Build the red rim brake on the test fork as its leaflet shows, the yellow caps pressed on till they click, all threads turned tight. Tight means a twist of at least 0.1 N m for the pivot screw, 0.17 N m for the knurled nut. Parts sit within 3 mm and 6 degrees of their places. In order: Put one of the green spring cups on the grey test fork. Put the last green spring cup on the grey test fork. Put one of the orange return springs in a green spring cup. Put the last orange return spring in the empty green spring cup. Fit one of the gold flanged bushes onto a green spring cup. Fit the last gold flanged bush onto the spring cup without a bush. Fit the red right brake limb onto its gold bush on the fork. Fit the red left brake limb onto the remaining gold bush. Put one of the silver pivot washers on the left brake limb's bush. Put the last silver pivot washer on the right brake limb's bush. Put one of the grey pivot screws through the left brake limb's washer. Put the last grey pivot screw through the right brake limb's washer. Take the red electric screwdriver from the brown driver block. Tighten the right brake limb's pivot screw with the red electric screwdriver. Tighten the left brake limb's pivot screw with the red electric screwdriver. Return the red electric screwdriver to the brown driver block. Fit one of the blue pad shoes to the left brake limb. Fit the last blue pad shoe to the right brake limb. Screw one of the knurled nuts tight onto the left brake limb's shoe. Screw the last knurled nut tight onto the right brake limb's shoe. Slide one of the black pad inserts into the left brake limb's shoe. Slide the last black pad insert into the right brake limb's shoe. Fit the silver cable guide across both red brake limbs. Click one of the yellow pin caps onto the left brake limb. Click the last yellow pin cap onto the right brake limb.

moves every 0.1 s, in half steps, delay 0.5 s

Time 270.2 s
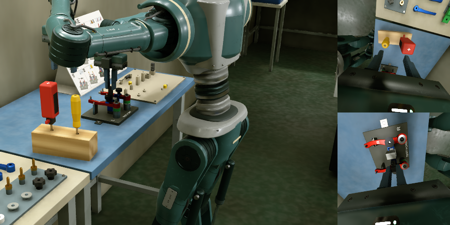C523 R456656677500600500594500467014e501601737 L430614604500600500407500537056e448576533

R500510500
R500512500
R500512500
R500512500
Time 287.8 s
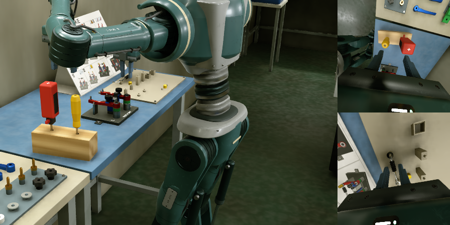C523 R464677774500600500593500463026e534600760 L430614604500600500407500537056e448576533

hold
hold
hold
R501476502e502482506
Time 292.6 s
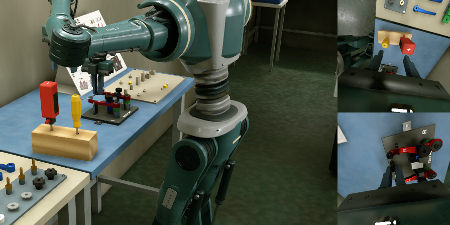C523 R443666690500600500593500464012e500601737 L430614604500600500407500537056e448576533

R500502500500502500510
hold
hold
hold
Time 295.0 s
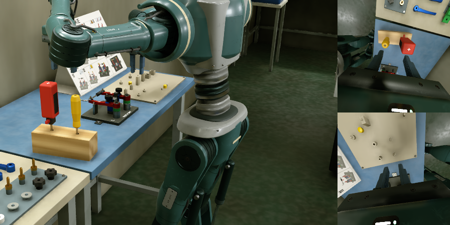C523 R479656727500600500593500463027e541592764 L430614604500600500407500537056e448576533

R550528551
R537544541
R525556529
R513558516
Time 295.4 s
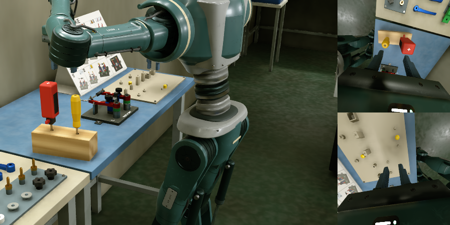C523 R495656743500600500593500463027e563589766 L430614604500600500407500537056e448576533

R507550506
R503538501
R500526500
R498514501
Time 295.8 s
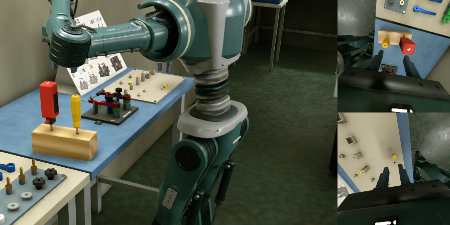C523 R505663753500600500593500463027e576587765 L430614604500600500407500537056e448576533

hold
hold
hold
hold
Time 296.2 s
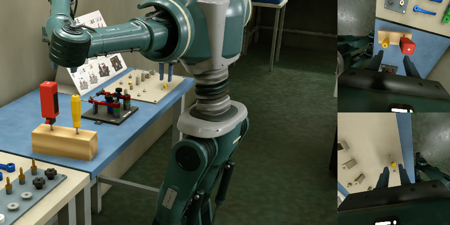C523 R507673755500600500593500463027e576590764 L430614604500600500407500537056e448576533

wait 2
R500514500e494496502
R500524500498500501500
R498524501
R500522500
hold
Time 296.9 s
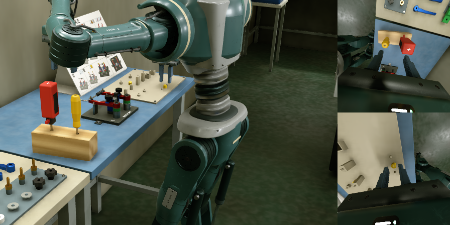C523 R506674755500600500593500463027e575591764 L430614604500600500407500537056e448576533

R500504500
R500500500
R500500500500500500473
hold
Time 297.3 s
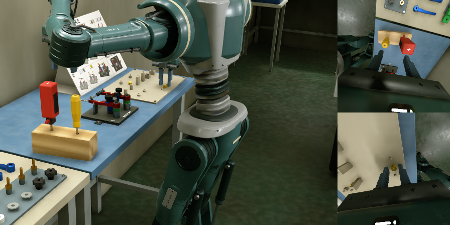C523 R506679755500600500593500463027e574591765 L430614604500600500407500537056e448576533

hold
hold
hold
hold
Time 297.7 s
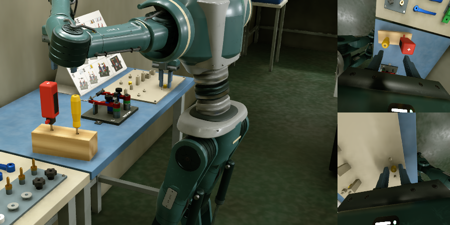C523 R506680755500600500593500463025e573591765 L430614604500600500407500537056e448576533

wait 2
R500476500
R500448500
R499426498
R497418493
R485422480
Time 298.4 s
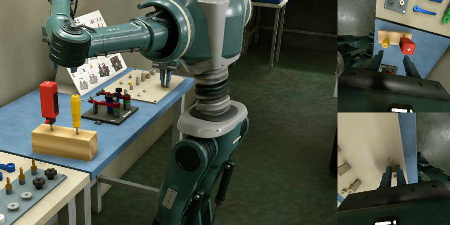C523 R506680755500600500593500463014e573591765 L430614604500600500407500537056e448576533

R471434467
R458454452
R449476441
R438490431
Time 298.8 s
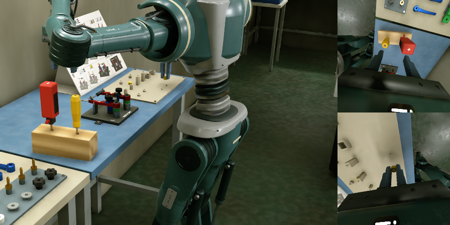C523 R506665754500600500593500463014e577587764 L430614604500600500407500537056e448576533

R430498421e399514503
R426500418
R426500416
R427500416501500502500
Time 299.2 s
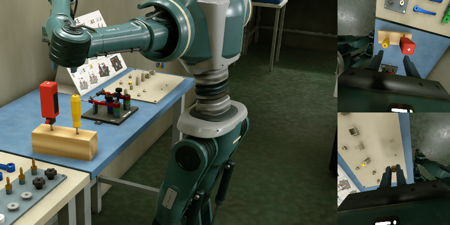C523 R499655746500600500593500463014e572587765 L430614604500600500407500537056e448576533

R427500416
R425500414
R425500414
R426498416
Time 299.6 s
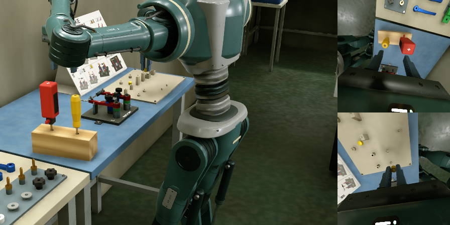C523 R484655729500600500593500463014e552590766 L430614604500600500407500537056e448576533

R426498416
R426500416
R427500416
R432500420
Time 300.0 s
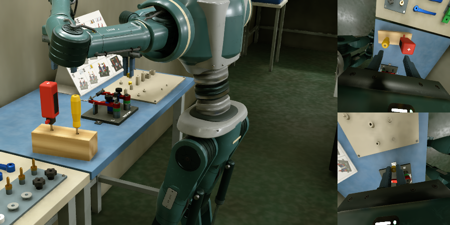C523 R468655711500600500593500463014e528594760 L430614604500600500407500537056e448576533

R439500432
R452508449
R467516464
R483524479
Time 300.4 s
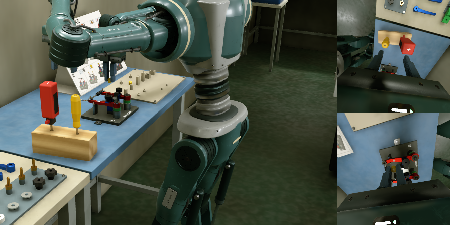C523 R449655690500600500593500463014e503596742 L430614604500600500407500537056e448576533

R492526492
R497520499
R499510498
hold
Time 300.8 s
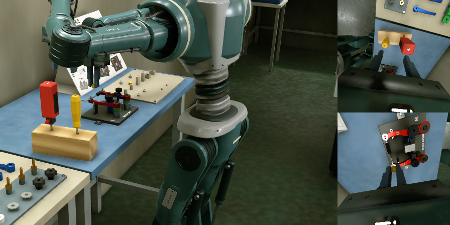C523 R439656679500600500593500463014e495597732 L430614604500600500407500537056e448576533

hold
hold
hold
hold
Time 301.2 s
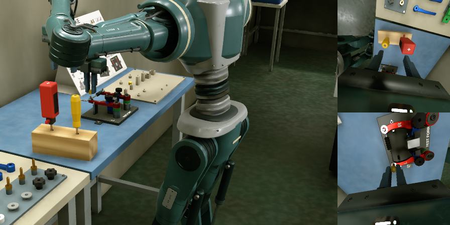C523 R438660677499600500593501463014e493599728 L430614604500600500407500537056e448576533

R500502500
R500506500
R499510498499500498500
R499510498
R500510500
R502510504
R502512506
R502512504
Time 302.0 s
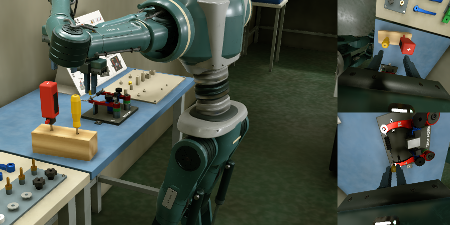C523 R438661677499600500593501463014e493599728 L430614604500600500407500537056e448576533

R500512500
R500512500
R500514500
R500514500
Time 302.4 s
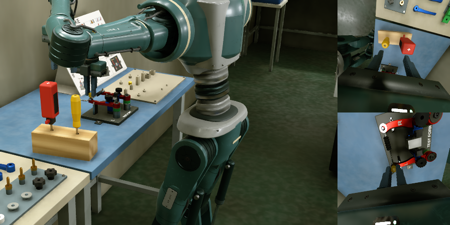C523 R438663678500600500593500463014e494601728 L430614604500600500407500537056e448576533

hold
hold
R500510500
R500506500500500500510
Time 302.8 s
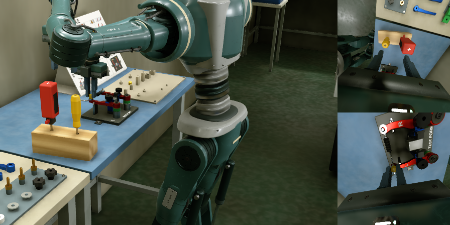C523 R438665678500600500593500463014e494601727 L430614604499600500407500537056e448576533

R500506500500500500509
R500504500
hold
R500494500
R502480504
R503468507
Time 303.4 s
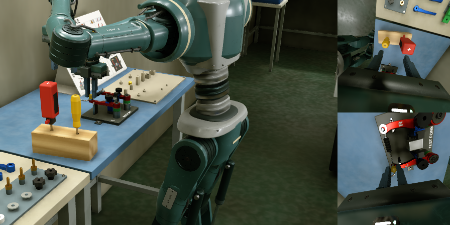C523 R438665678500600500593500463024e494601727 L430614604500600500407500537056e448576533

R507468521500504500500
R513480536500508500504
R521490554500510500500
R526498572500512500500
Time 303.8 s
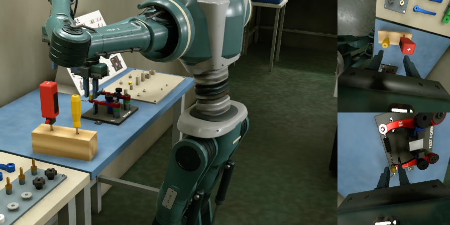C523 R438664678500600500593500463023e494601727 L430614604500600500407500537056e448576533

R531500589500516500500
R535500598499518498500
R537500604499518498500
R537502604502518499500
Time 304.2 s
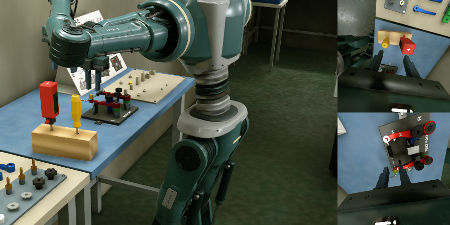C523 R440659684500600500591500460027e496598732 L430614604500600500407500537056e448576533

R537502604502518499500
R536500602500518500500
R537500604500520500500
R537500604500520500500
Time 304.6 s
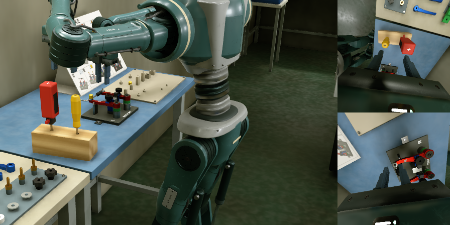C523 R448658706500600499585500448027e510597748 L430614604500600500407500537056e448576533

R537500604499518498500
R536500602501518497500
R532502591502516499500
R529508579500514500500
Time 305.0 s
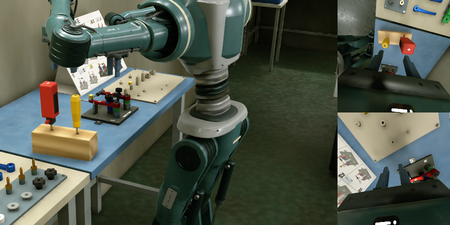C523 R455659725499600500578500438027e521596756 L430614604500600500407500537056e448576533

R522524562500512500500
R516542548500510500500
R510554528
R505554513
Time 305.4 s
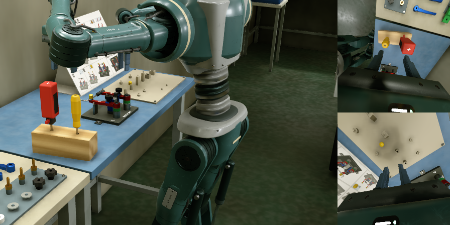C523 R464659750500600500568500426027e537594763 L430614604500600500407500537056e448576533

R501546502
R500534500e492506497
R498520501
R498510501
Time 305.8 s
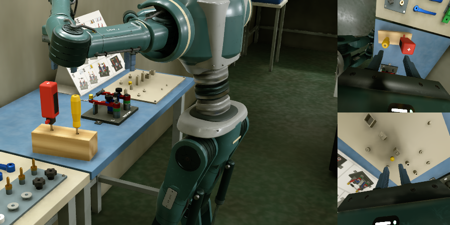C523 R468665760500600500562499422027e541595764 L430614604500600500407500537056e448576533

hold
hold
hold
hold
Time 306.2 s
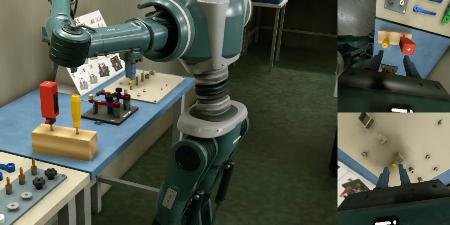C523 R469674761500600500563499422027e541598763 L430614604500600500407500537056e448576533

hold
R500510500
R500520500500502500500
R499522498
R499518498
R500512500
R500504500
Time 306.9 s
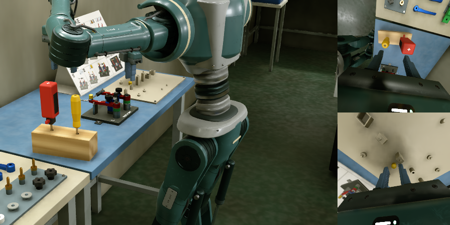C523 R468676761500600500563500422027e540599762 L430614604500600500407500537056e448576533

hold
R500498500501500502473
hold
R500500500500500500500
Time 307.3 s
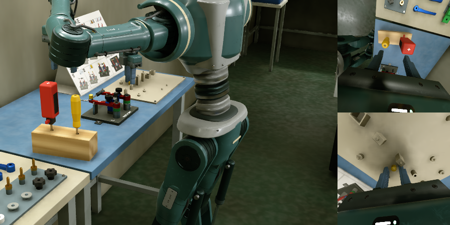C523 R468679760500600500562500422027e540600762 L430614604500600500407500537056e448576533

hold
hold
hold
R500476500
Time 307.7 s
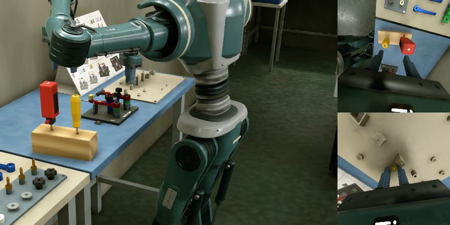C523 R468679761500600500562500422016e540601762 L430614604500600500407500537056e448576533

R500450500
R499430498
R500426494500498500500
R494430481500494500500
R488444466499492498500
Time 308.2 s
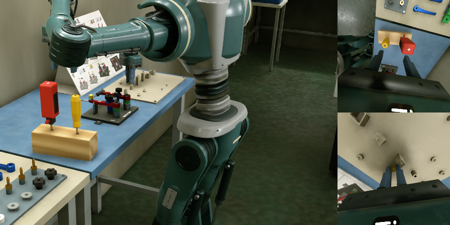C523 R468679761500600500562500422014e540601762 L430614604500600500407500537056e448576533

R483464449499488498500
R477482436500484500500
R470494419500480500500
R467500406500476500500
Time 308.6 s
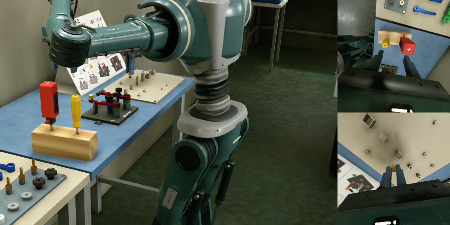C523 R468664759499600500563501422014e542594764 L430614604500600500407500537056e448576533

R465500397500474500500
R465500396500474500500
R462500394500474500500
R462500394498474501500
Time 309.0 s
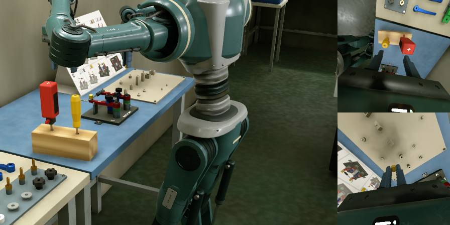C523 R464657747500600500570500429014e535593762 L430614604500600500407500537056e448576533

R464500400498476501500
R467500407500478500500
R476502428500482500500
R483504449500488500500
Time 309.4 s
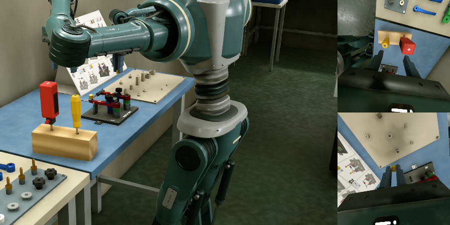C523 R457657728500600500581500442014e525595758 L430614604500600500407500537056e448576533

R491510473498494501500
R495516489
R498514496
R499508498
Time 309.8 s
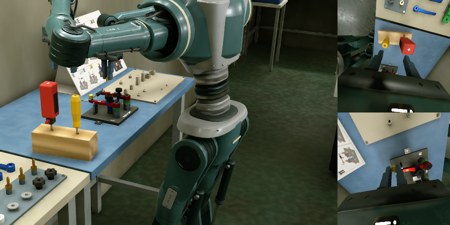C523 R448657705500600500591500459014e508597747 L430614604500600500407500537056e448576533

hold
hold
R501500502500498500500
hold
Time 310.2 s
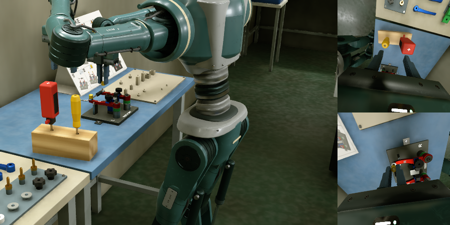C523 R446660699500600499593500463014e506598744 L430614604500600500407500537056e448576533

hold
hold
R499500498
R498504496
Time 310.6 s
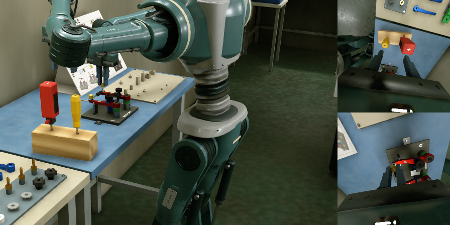C523 R446660699500600499593500463014e506599744 L430614604500600500407500537056e448576533

R498508496502502499500
R499510498
R500510500500500500500
R502510504
R502512504
R501512502
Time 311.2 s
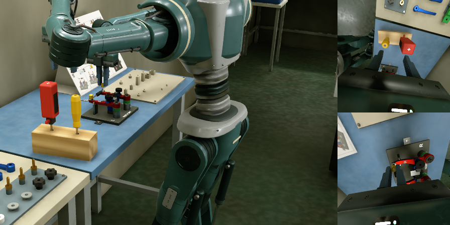C523 R446661699500600499593500464014e506599744 L430614604500600500407500537056e448576533

R501512502
R501514502
R501516502
hold
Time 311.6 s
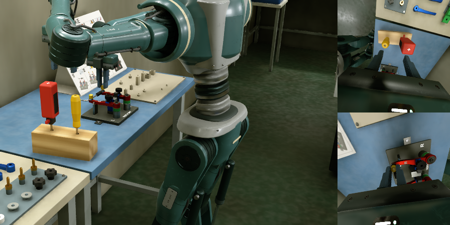C523 R446663699500600500593500463014e506600744 L430614604500600500407500537056e448576533

hold
R501510502
R501506502500500500510
R501506502500500500509
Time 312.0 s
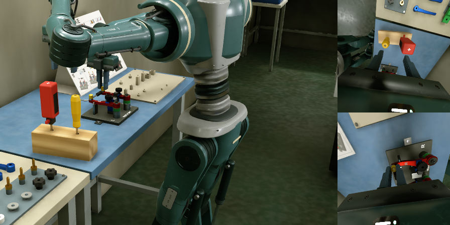C523 R446664699500600500593500463014e506600744 L430614604499600500407500537056e448576533

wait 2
R500494500
R500476500
R501452502
R508434508
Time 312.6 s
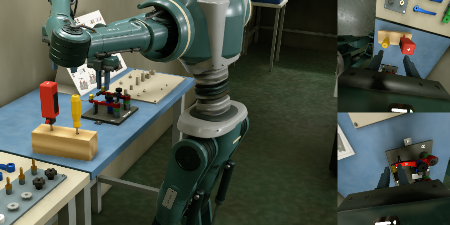C523 R446665699500600500593500463023e506601744 L430614604500600500407500537056e448576533

R515428520
R526436537
R537452552502500499537
R547474565e556474546
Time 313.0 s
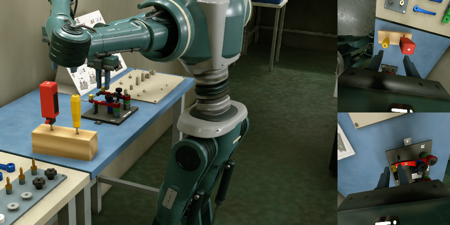C523 R446663699500600500593500463023e506600744 L430614604500600500407500537056e448576533

R552490571e570482548
R558498582
R563502588
R567502591
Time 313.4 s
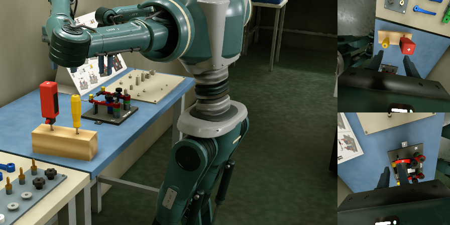C523 R449649704500600500593500463023e510593749 L430614604500600500407500537056e448576533

R567500591500498500500
R564500590
R564500590
R563500587
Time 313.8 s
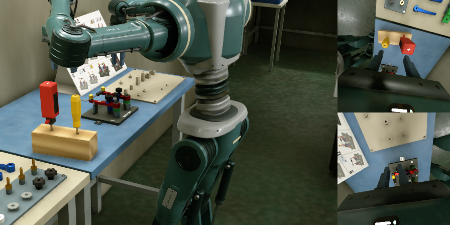C523 R461645719500600500593501463023e524589759 L430614604500600500407500537056e448576533

R558502580
R543502562
R531504543
R517512525
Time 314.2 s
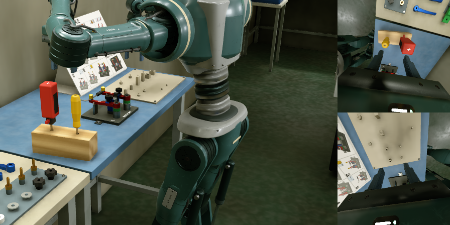C523 R475645739499600500593501464059e546588766 L430614604500600500407500537056e448576533

R507518512
R502514504
hold
hold
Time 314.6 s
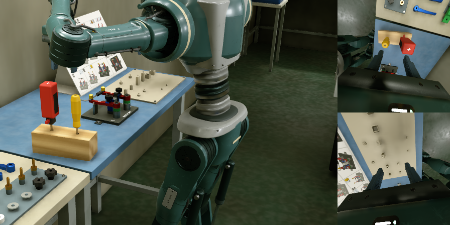C523 R487645755499600500593501464060e562586767 L430614604500600500407500537056e448576533

R500500500
hold
hold
hold
